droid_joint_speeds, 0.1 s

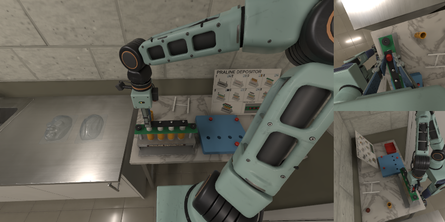R joints 46 30 99 118 -32 70 -23, 331 203 229, 0 1 -100, 100 0 0, 22. Torso joints 411. Base. Camera -1 132 646, 68 -2 -74, -3 -100 0

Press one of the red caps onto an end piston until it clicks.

[-0.01, 0.00, -0.01, -0.01, 0.00, 0.00, 0.00, 0.75, 0.001, 0.000, 0.000, 0.00]
